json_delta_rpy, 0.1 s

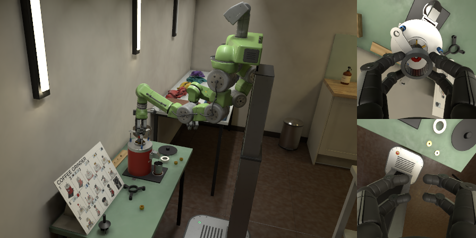R 259 -71 1019, 0 0 -100, 42 -91 0, 20, tips 19 -18 131, 18 18 130, -18 18 130, -18 -18 130. L 545 63 1010, 5 1 -100, -48 88 -1, 41, tips 19 29 146, 18 -28 146, -18 -28 146, -18 29 146. Base. Camera -53 1595 1811, 21 -89 -40, -96 -26 7

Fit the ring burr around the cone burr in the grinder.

{"left": {"position": {"x": 0.1, "y": -1.0, "z": -1.2}, "rotation": {"roll": 0.5, "pitch": 0.0, "yaw": 0.0}, "grip": 0.21}}
